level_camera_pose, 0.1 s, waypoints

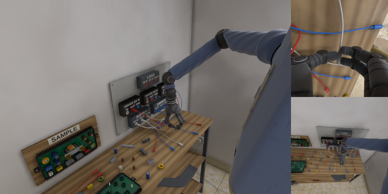R 171 700 1024, 12 98 -17, 81 -20 -55, 4, tips 0 -15 159, 15 10 160, -15 13 160. Base. Camera 750, -2 40 92, 100 6 0
R543675506512598483581480445004t500500500i500500500m500500500 B500500500

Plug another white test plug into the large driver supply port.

R539656507506598482565483426000t500505497i500496498m500495497
